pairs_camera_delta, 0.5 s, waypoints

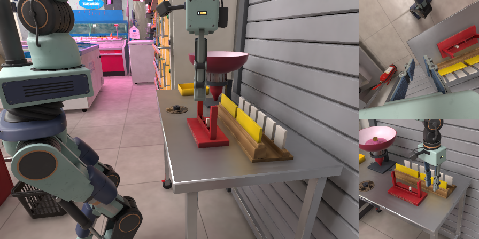R 46 -70 496, 1 93 38, 7 -38 92, 30. Base. Camera 1076, -1 -93 -37

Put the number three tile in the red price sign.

position x=+102 y=-14 z=+113 rotation rx=+0.7 ry=+31.1 rz=+12.3 | base forward=+0 left=+0 turn_left=+0.0
